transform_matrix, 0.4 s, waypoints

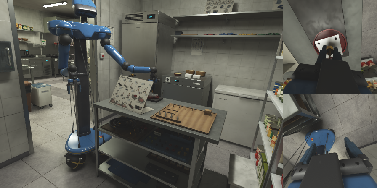R 269 -215 963, 15 0 -99, 8 -100 1, 94. L 595 503 959, 0 0 -100, 17 98 0, 25. Base. Camera 1810 -725 1383, -72 64 -26, 65 76 5
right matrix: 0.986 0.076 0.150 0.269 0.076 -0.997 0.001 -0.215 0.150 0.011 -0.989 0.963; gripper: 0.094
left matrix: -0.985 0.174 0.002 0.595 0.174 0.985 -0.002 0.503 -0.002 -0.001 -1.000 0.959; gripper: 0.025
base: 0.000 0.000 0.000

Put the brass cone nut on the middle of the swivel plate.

right matrix: 0.986 0.076 0.150 0.269 0.076 -0.997 0.001 -0.216 0.150 0.010 -0.989 0.963
left matrix: -0.985 0.174 0.002 0.608 0.174 0.985 -0.002 0.502 -0.003 -0.001 -1.000 0.954; gripper: 0.000
